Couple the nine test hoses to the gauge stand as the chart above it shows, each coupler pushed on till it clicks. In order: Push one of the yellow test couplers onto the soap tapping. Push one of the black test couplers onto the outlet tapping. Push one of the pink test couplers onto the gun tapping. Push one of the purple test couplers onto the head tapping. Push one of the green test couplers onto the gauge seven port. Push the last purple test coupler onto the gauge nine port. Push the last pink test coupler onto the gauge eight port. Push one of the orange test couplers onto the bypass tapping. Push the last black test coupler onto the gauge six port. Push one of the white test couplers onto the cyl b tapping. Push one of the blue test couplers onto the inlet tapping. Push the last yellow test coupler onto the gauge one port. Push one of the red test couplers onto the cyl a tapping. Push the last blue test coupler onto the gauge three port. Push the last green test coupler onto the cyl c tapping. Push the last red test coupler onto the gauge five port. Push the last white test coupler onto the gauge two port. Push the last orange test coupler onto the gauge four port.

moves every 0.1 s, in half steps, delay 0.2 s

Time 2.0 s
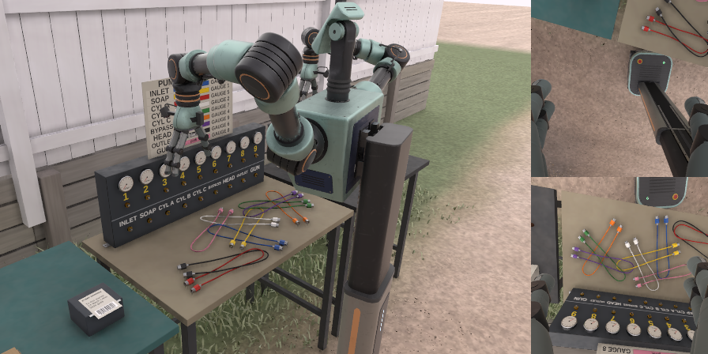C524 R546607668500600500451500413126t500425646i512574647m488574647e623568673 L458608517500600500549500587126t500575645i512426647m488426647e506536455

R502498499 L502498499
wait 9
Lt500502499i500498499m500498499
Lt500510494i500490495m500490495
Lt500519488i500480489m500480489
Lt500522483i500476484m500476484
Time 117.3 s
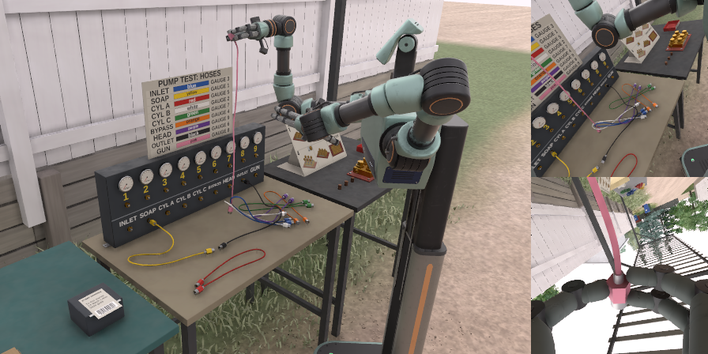C524 R475547641422512439555467424013t500483629i512514630m488513630e532618679 L536603577499534594591540487126t500602626i512397629m488397629e600549485

R520500413494476499500
R527500386490468497500
R533502377487460493500
R534502386486454488500
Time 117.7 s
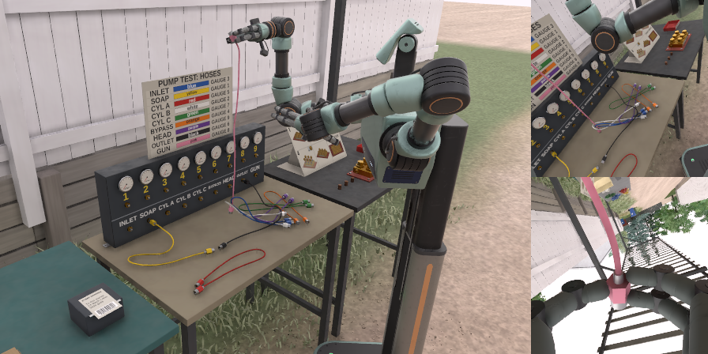C524 R478547628431510429565464433013t500483629i512514630m488513630e530619672 L536603577499534594591540487126t500602626i512397629m488397629e600549485

R527502418485454484500
R517502454486458483500
R511500481489468486500
R508498491491478489500
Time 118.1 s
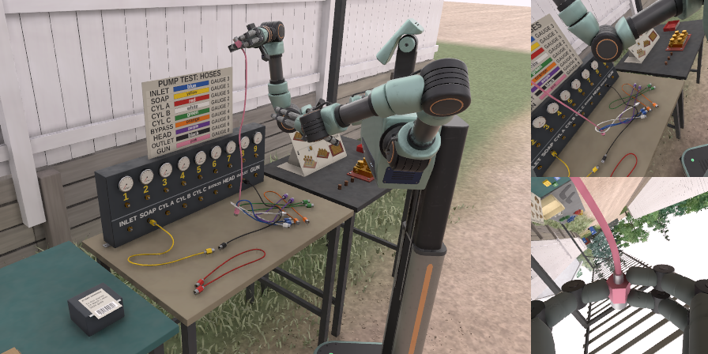C524 R483548605457507410578452460013t500483629i512514630m488513630e530620659 L536603576499534594591540487126t500602626i512397629m488397629e600549485

R506498498495490494500
hold
hold
hold
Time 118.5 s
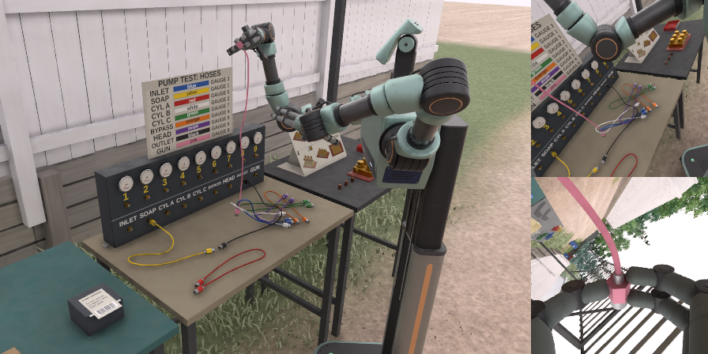C524 R484548603470504405579444473013t500483629i512514630m488513630e529620659 L536603577499534594591539487126t500602626i512397629m488397629e600549485

R504498502
hold
hold
hold
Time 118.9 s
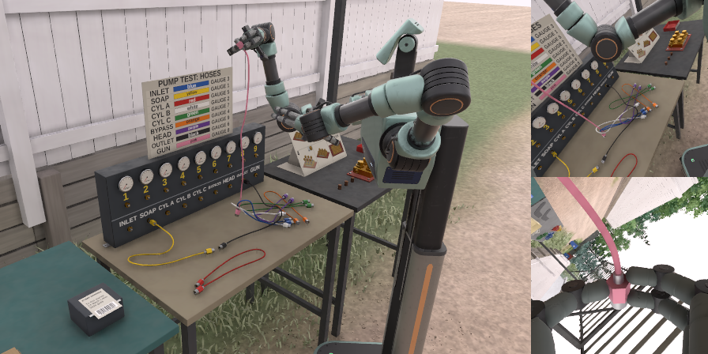C524 R485548603470504405579445473013t500483629i512514630m488513630e529620659 L536603576499534594591540487126t500602626i512397629m488397629e600549485

hold
hold
R509498534507506505500
R517500573514514512500
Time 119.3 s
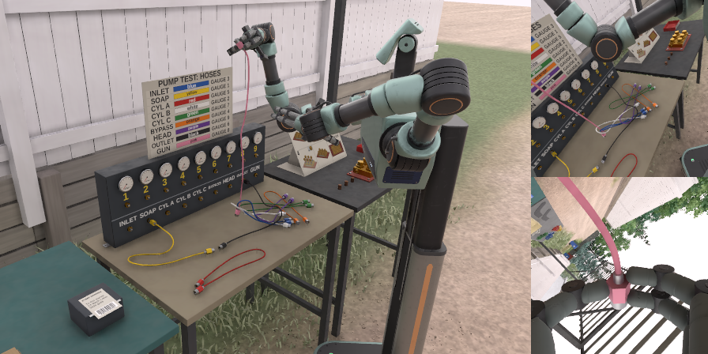C524 R485548603470504405579445473013t500483629i512514630m488513630e529620659 L536603576499534594591540487126t500602626i512397629m488397629e600549485

R527500621525526519500
R538500657535536521500
R545502679541544519500
R551502687542550515500
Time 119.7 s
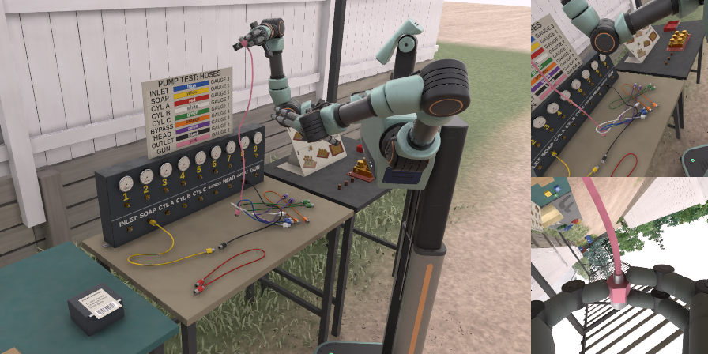C524 R488549621456513411578457455013t500483629i512514630m488513630e530619670 L536603576499534594591539487126t500602626i512397629m488397629e600549485

R556504690540554509500
R559506683535554503500
R557506672528554500500
R553506657523550500500
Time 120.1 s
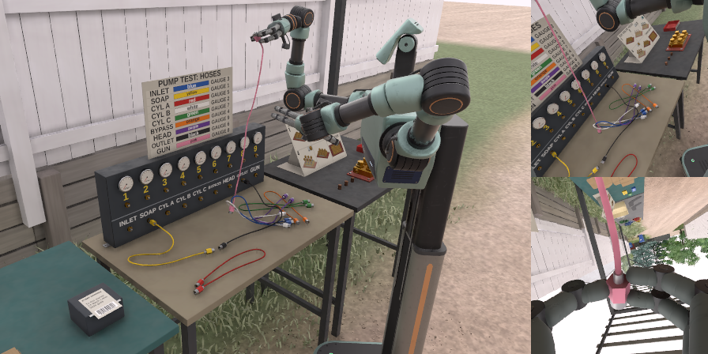C524 R498550661426530440558482420013t500483629i512514630m488513630e540612701 L537603577499534594591540487126t500602626i512397629m488397629e600549485

R542506617514538499500
R528504577508526497500
R513500536503514498500
hold
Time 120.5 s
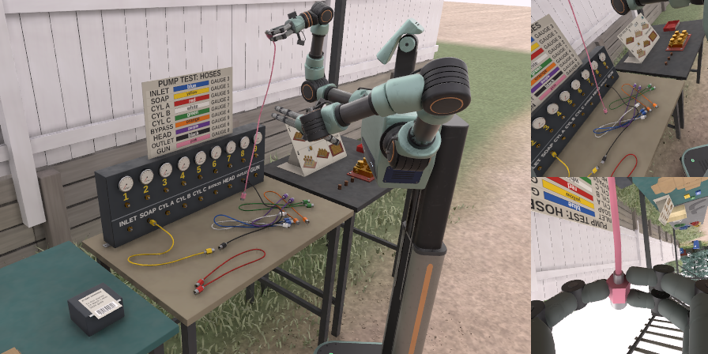C524 R507552692412537471529495405013t500483629i512514630m488513630e560608723 L537603577499534594591540487126t500602626i512397629m488397629e599549485

hold
hold
hold
hold
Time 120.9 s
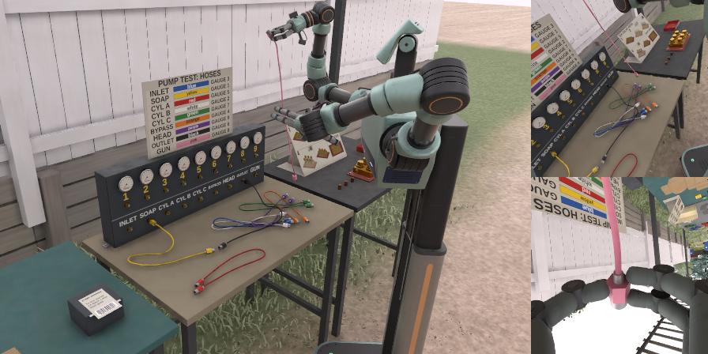C524 R508552694411538475525495403013t500483629i512514630m488513630e562607725 L536603577499534594591539487126t500602626i512397629m488397629e599549486

hold
hold
R503498498
hold
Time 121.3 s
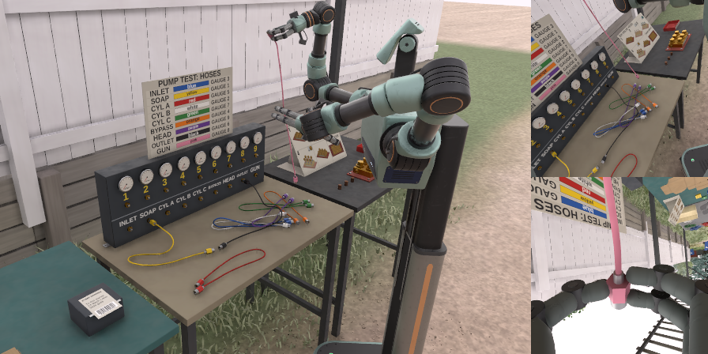C524 R508552695411538475525495403013t500483629i512514630m488513630e562607725 L537603577499534594591540487126t500602626i512397629m488397629e600549485

hold
hold
hold
hold
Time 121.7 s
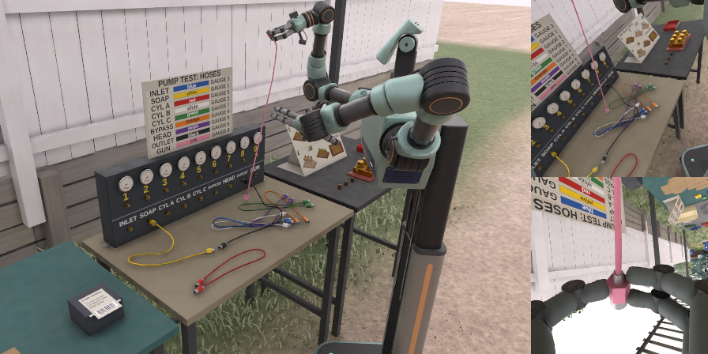C524 R508552694411538475525495403013t500483629i512514630m488513630e562607725 L536603577499534594591540487126t500602626i512397629m488397629e599549485

hold
hold
hold
hold
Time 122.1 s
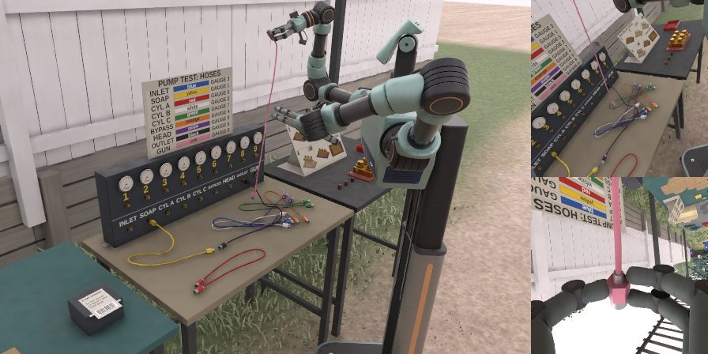C524 R508552694411538475525495403013t500483629i512514630m488513630e562607725 L537603577499534594591540487126t500602626i512397629m488397629e600549485

hold
hold
hold
hold
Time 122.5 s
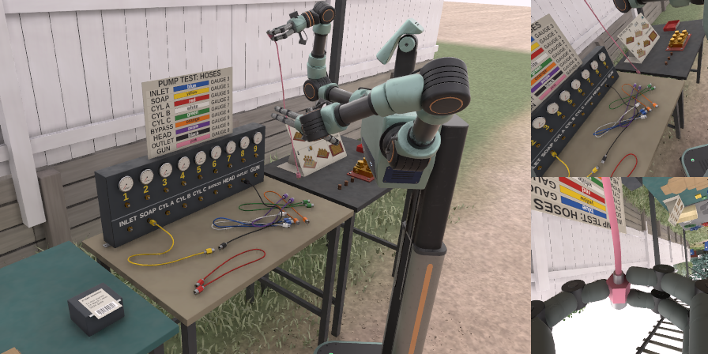C524 R508552694411538475525495403013t500483629i512514630m488513630e562607725 L536603577499534594591540487126t500602626i512397629m488397629e599549485

hold
hold
hold
hold
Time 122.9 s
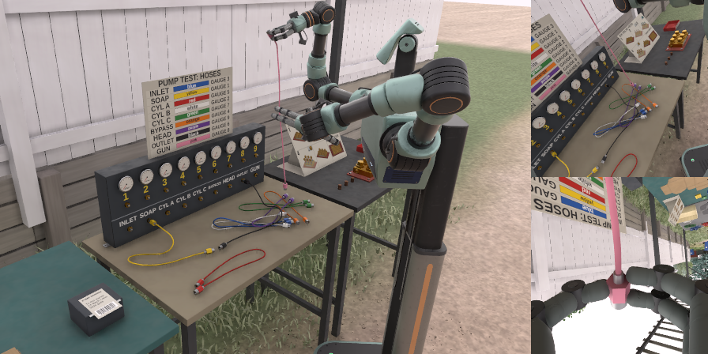C524 R508552694411538475525495403013t500483629i512514630m488513630e562607725 L536603577499534594591540487126t500602626i512397629m488397629e599549485

hold
hold
hold
hold
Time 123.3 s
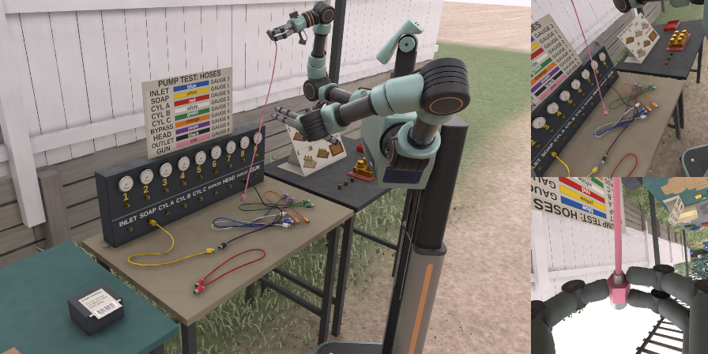C524 R508552694411538475525495403013t500483629i512514630m488513630e562607725 L536603577499534594591540487126t500602626i512397629m488397629e599549485

hold
hold
hold
hold
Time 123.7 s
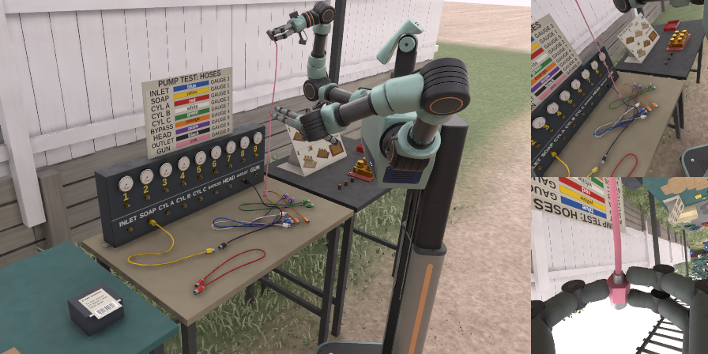C524 R508552694411538475525495403013t500483629i512514630m488513630e562607725 L536603577499534594591540487126t500602626i512397629m488397629e599549485

hold
hold
hold
hold
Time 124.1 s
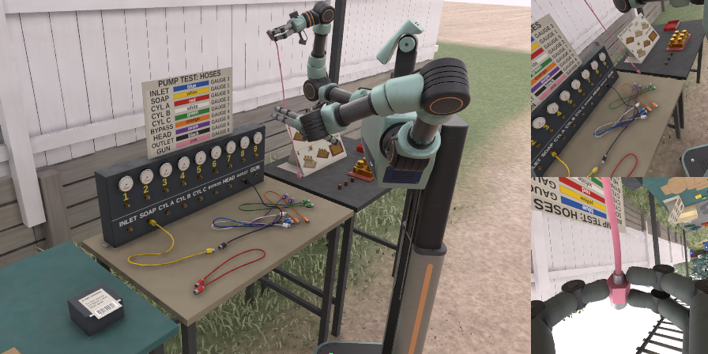C524 R508552694411538475525495403013t500483629i512514630m488513630e562607725 L536603577499534594591540487126t500602626i512397629m488397629e599549485

hold
hold
hold
hold
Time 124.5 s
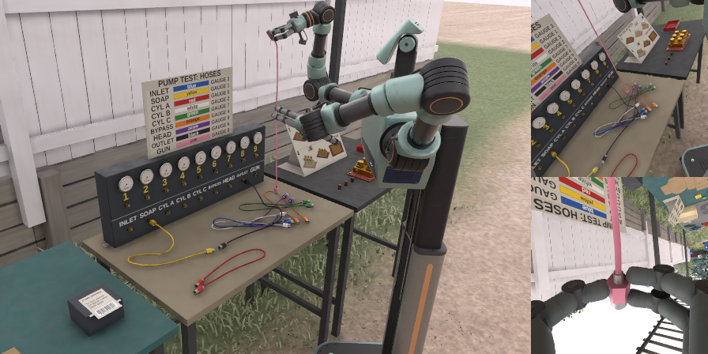C524 R508552694411538475525495403013t500483629i512514630m488513630e562607725 L536603577499534594591540487126t500602626i512397629m488397629e599549485

hold
hold
hold
hold
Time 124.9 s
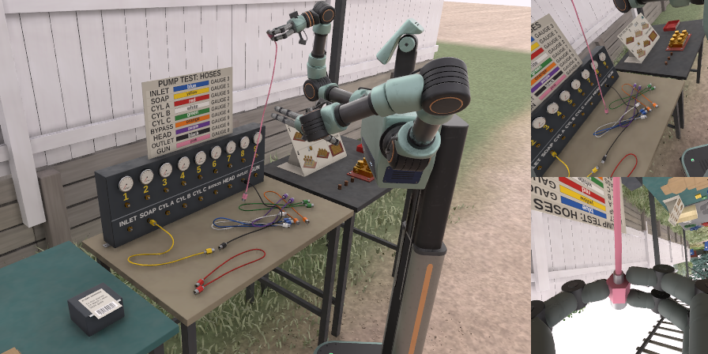C524 R508552694411538475525495403013t500483629i512514630m488513630e562607725 L536603577499534594591540487126t500602626i512397629m488397629e599549485

hold
hold
hold
hold
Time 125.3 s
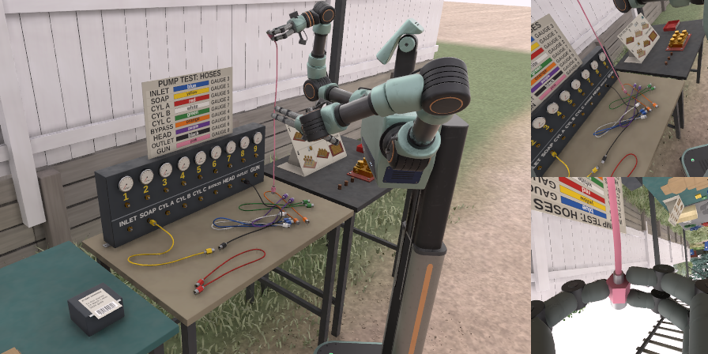C524 R508552694411538475525495403013t500483629i512514630m488513630e562607725 L536603577499534594591540487126t500602626i512397629m488397629e599549485

hold
hold
Rt500515491i500487493m500488494
hold
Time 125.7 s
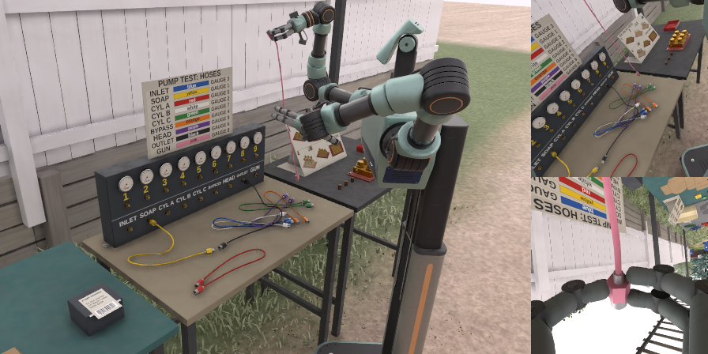C524 R508552694411538475525495403013t500483629i512514630m488513630e562607725 L536603577499534594591540487126t500602626i512397629m488397629e599549485

hold
hold
hold
hold
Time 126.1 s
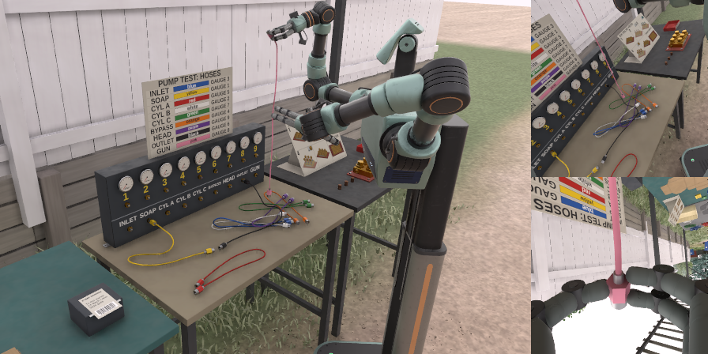C524 R508552694411538475525495403013t500483629i512514630m488513630e562607725 L536603577499534594591540487126t500602626i512397629m488397629e599549485

hold
hold
hold
hold
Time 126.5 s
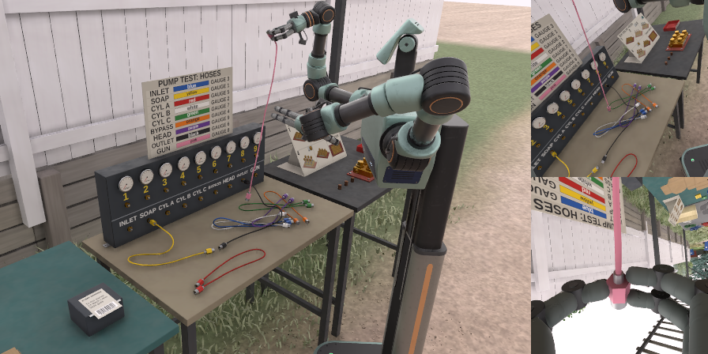C524 R508552694411538475525495403013t500483629i512514630m488513630e562607725 L536603577499534594591540487126t500602626i512397629m488397629e599549485

hold
hold
hold
hold
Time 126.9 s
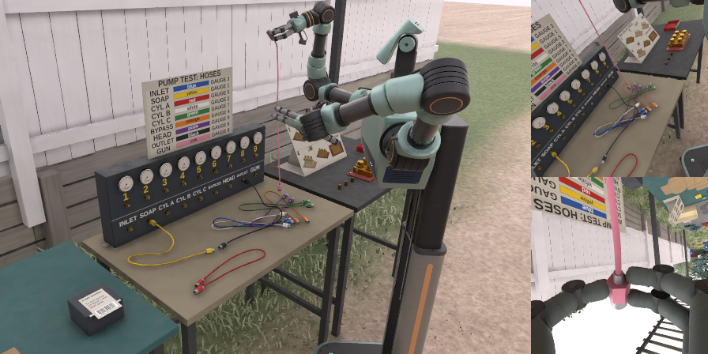C524 R508552694411538475525495403013t500483629i512514630m488513630e562607725 L536603577499534594591540487126t500602626i512397629m488397629e599549485

hold
hold
hold
hold
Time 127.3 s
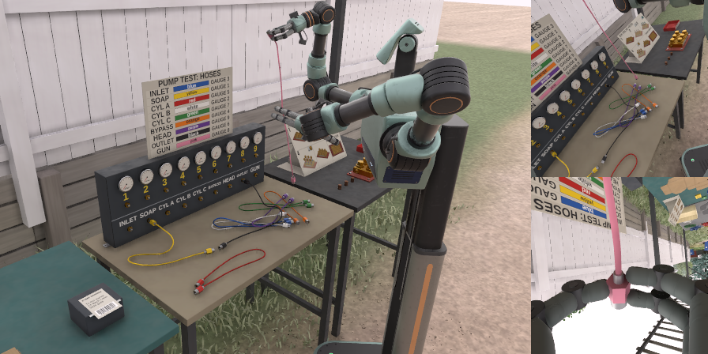C524 R508552694411538475525495403013t500483629i512514630m488513630e562607725 L536603577499534594591540487126t500602626i512397629m488397629e599549485

hold
hold
hold
hold
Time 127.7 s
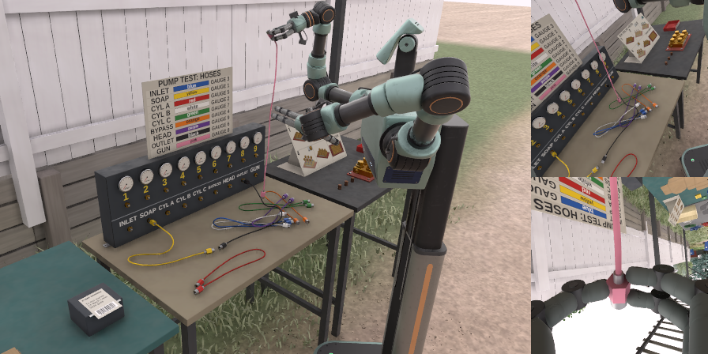C524 R508552694411538475525495403013t500483629i512514630m488513630e562607725 L536603577499534594591540487126t500602626i512397629m488397629e599549485

hold
hold
hold
hold
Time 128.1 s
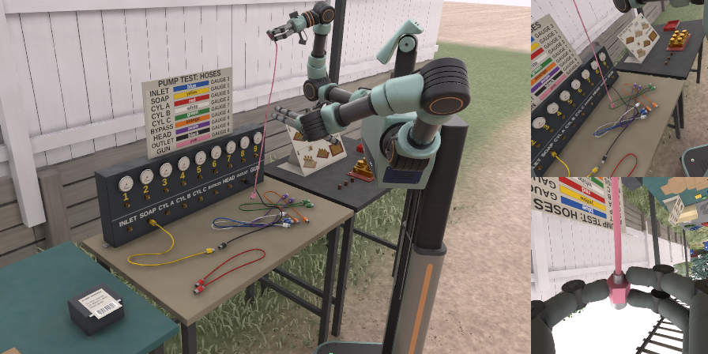C524 R508552694411538475525495403013t500483629i512514630m488513630e562607725 L536603577499534594591540487126t500602626i512397629m488397629e599549485

hold
hold
hold
hold
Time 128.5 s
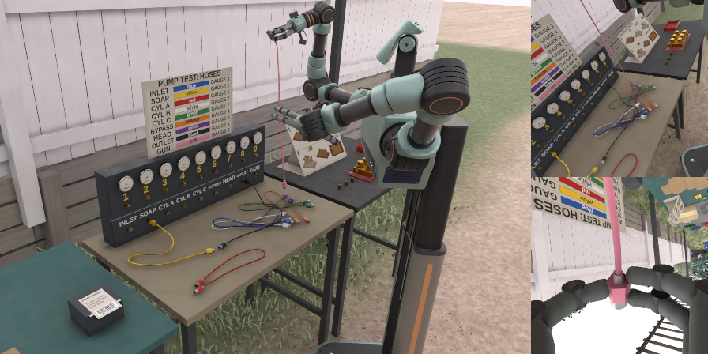C524 R508552694411538475525495403013t500483629i512514630m488513630e562607725 L536603577499534594591540487126t500602626i512397629m488397629e599549485

hold
hold
hold
hold
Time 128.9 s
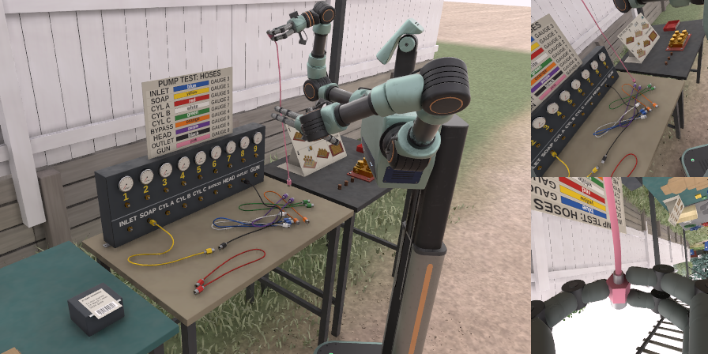C524 R508552694411538475525495403013t500483629i512514630m488513630e562607725 L536603577499534594591540487126t500602626i512397629m488397629e599549485

hold
hold
hold
hold
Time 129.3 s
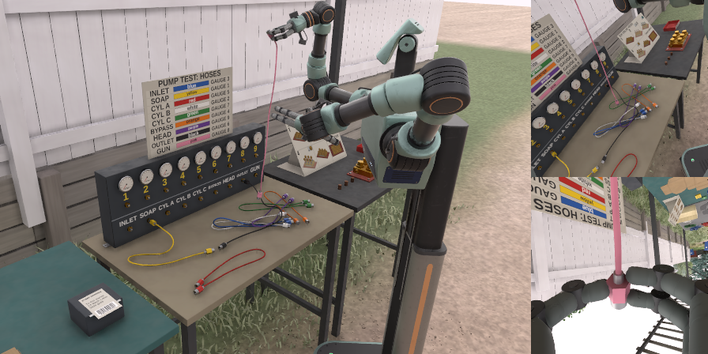C524 R508552694411538475525495403013t500483629i512514630m488513630e562607725 L536603577499534594591540487126t500602626i512397629m488397629e599549485

hold
hold
hold
hold
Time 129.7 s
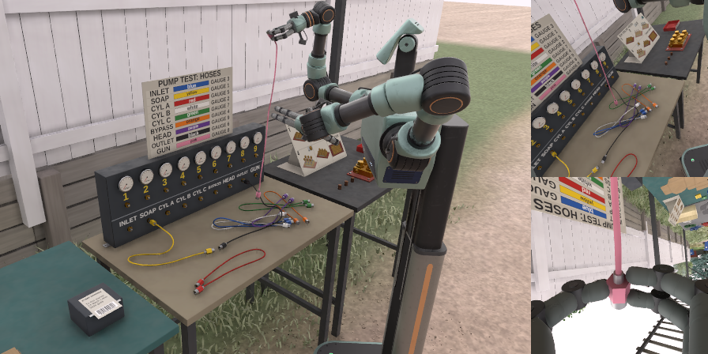C524 R508552694411538475525495403013t500483629i512514630m488513630e562607725 L536603577499534594591540487126t500602626i512397629m488397629e599549485

hold
hold
hold
hold
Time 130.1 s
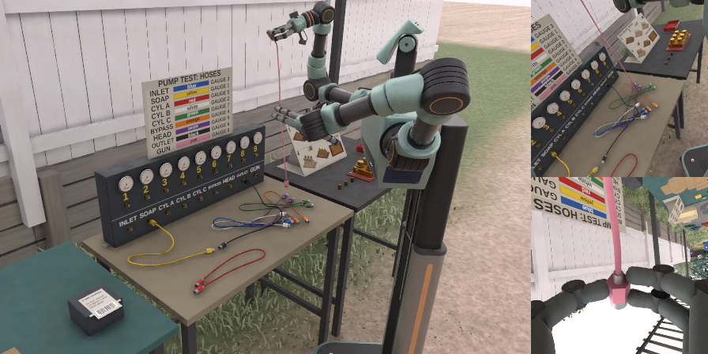C524 R508552694411538475525495403013t500483629i512514630m488513630e562607725 L536603577499534594591540487126t500602626i512397629m488397629e599549485

hold
hold
hold
hold
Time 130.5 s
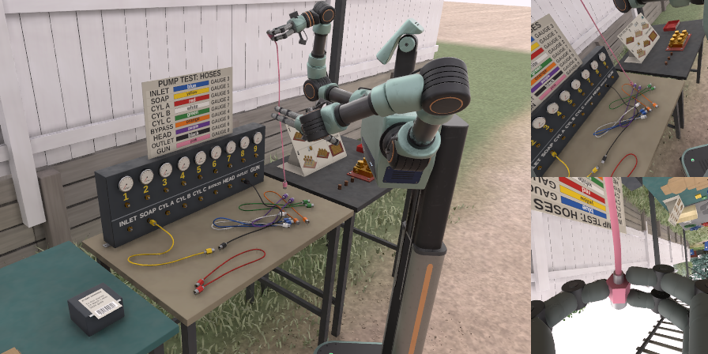C524 R508552694411538475525495403013t500483629i512514630m488513630e562607725 L536603577499534594591540487126t500602626i512397629m488397629e599549485

hold
hold
hold
hold
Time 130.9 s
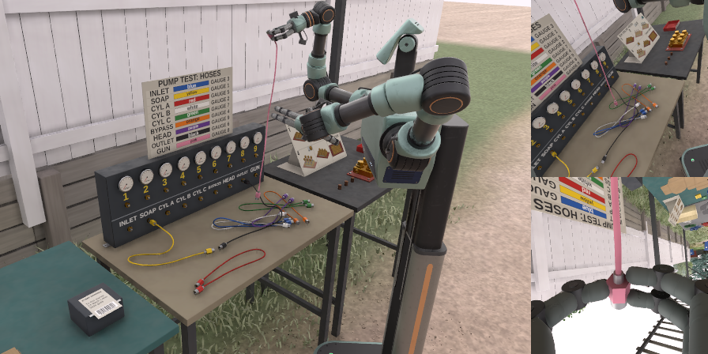C524 R508552694411538475525495403013t500483629i512514630m488513630e562607725 L536603577499534594591540487126t500602626i512397629m488397629e599549485

hold
hold
hold
hold
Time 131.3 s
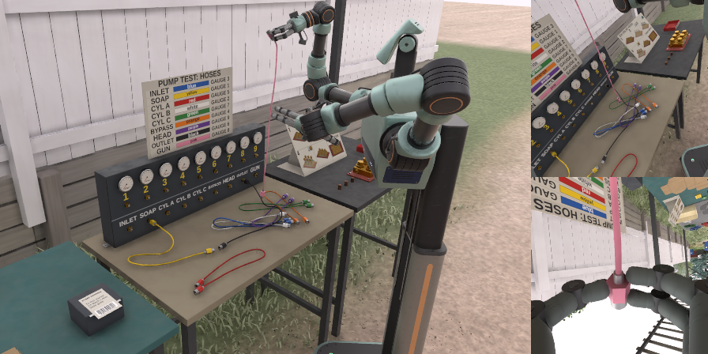C524 R508552694411538475525495403013t500483629i512514630m488513630e562607725 L536603577499534594591540487126t500602626i512397629m488397629e599549485

hold
hold
hold
hold
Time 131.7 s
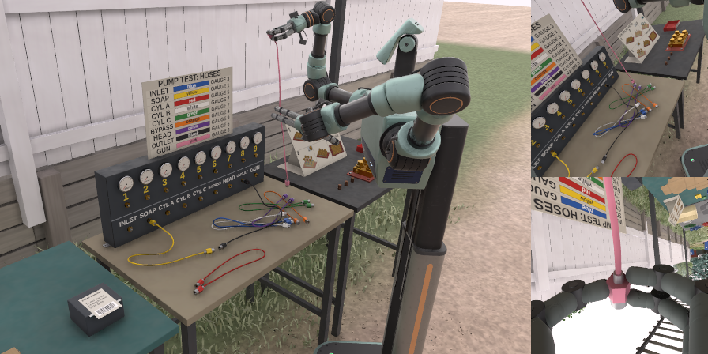C524 R508552694411538475525495403013t500483629i512514630m488513630e562607725 L536603577499534594591540487126t500602626i512397629m488397629e599549485

hold
hold
hold
hold
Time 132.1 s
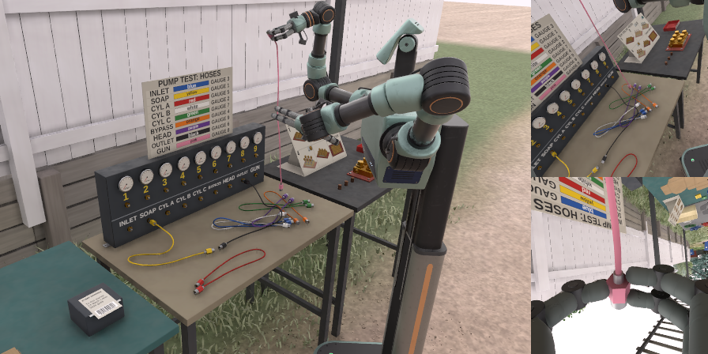C524 R508552694411538475525495403013t500483629i512514630m488513630e562607725 L536603577499534594591540487126t500602626i512397629m488397629e599549485

hold
hold
hold
hold
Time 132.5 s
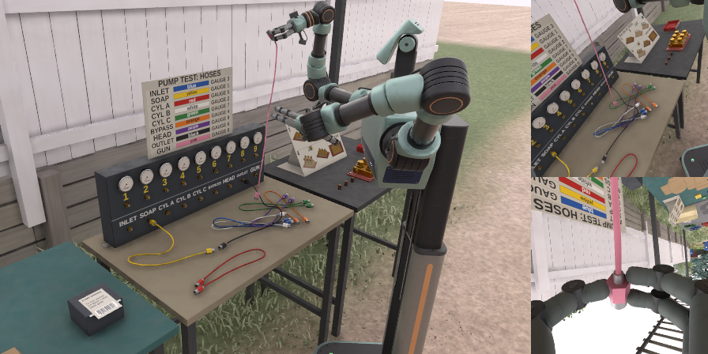C524 R508552694411538475525495403013t500483629i512514630m488513630e562607725 L536603577499534594591540487126t500602626i512397629m488397629e599549485

R489498486496494501500
R470500472490490503500
R450504456482486504500
R434506443478482505500
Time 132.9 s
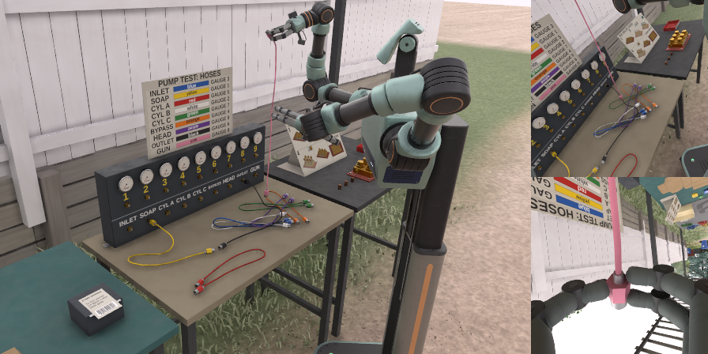C524 R505552692412536470529492405013t500483629i512514630m488513630e560609723 L537603577499534594591540487126t500602626i512397629m488397629e599549485

R425506434472480504500
R421506433467480503500
R422504431464480503500
R424504433463480501500
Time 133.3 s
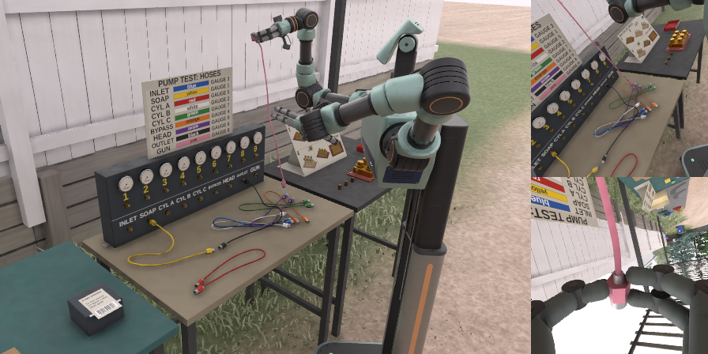C524 R491553680416528454541478411013t500483629i512514630m488513630e554614717 L536603577499534594591539487126t500602626i512397629m488397629e599549486

R425506434463482499500
R425506434462486497500
R424506433462488494500
R424506433464488493500
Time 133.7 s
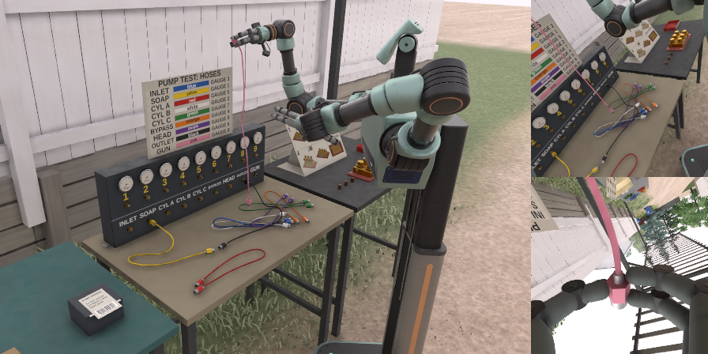C524 R474555666423513437552455427013t500483629i512514630m488513630e544621705 L536603577499534594591540487126t500602626i512397629m488397629e600549485

R424506433463490491500
R424506433463492491500
R422506434464494490500t500515490i500488494
R422508434464496487500
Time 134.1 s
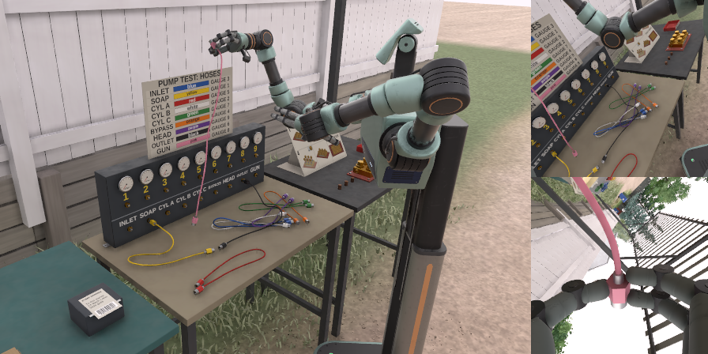C524 R457556651430499429554434448013t500483629i512514630m488513630e537626690 L536603577499534594591540487126t500602626i512397629m488397629e600549485

R427528438469498484500
R436548446476500483500
R460548465484502487500
R487536487494502492500
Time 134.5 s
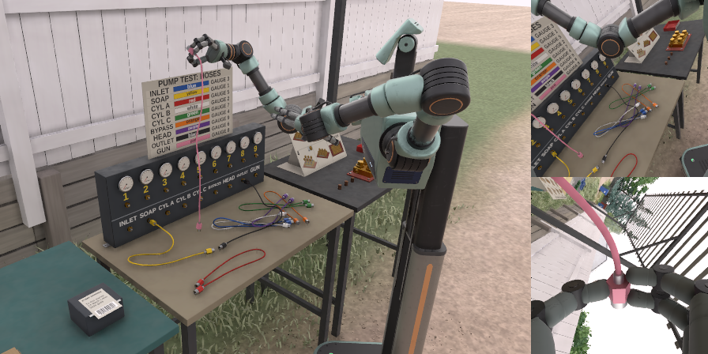C524 R440561637431489428547418467013t500484629i512514630m488513630e532627675 L536603576499534594591540487126t500602626i512397629m488397629e600549485

R502526503501500494500
R506524508503500495500
R506524508502500496500
R505526506502500496500
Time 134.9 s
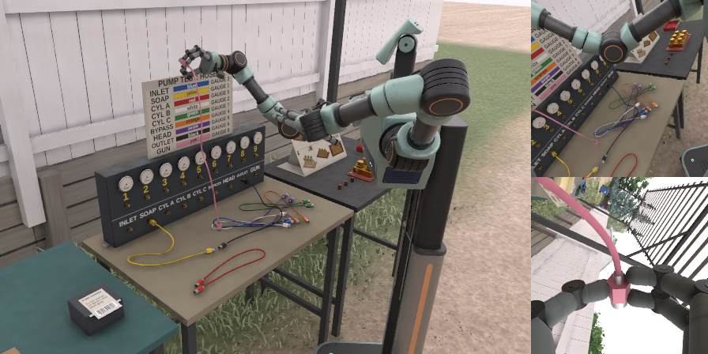C524 R436569634430491429542414470013t500484629i512514630m488513630e533630671 L536603577499534594591540487126t500602626i512397629m488397629e600549485

R505526506503500495500
R506526511505500496500
R509532518505502496500
R515542529506504495500
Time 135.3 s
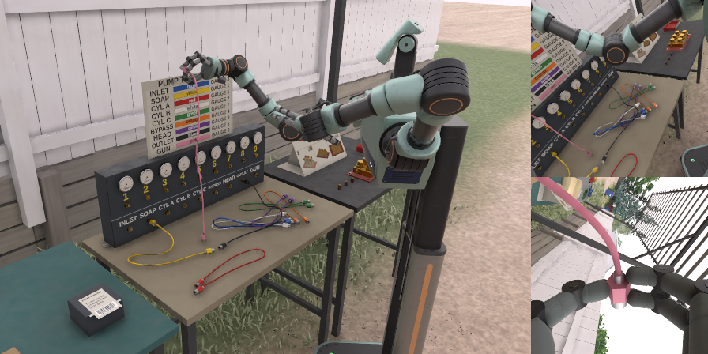C524 R436575635430495429539414468013t500484629i512514630m488513630e534634672 L536603577499534594591540487126t500602626i512397629m488397629e600549485

R524564550514506492500
R530578563518508491500
R522556547512506493500
R509518518
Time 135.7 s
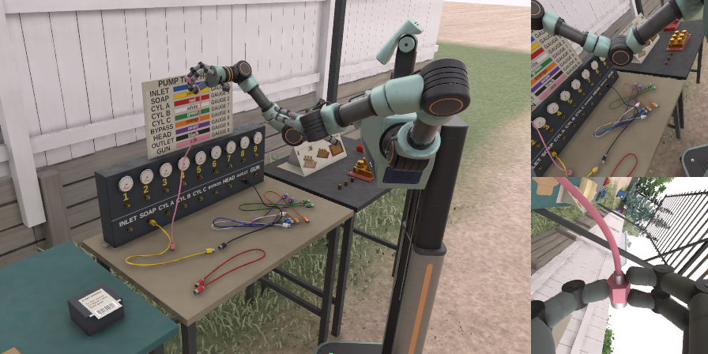C524 R439587643427503432534415460013t500484629i512514630m488513630e537640677 L536603576499534594591540487126t500602626i512397629m488397629e600549485

hold
hold
hold
hold
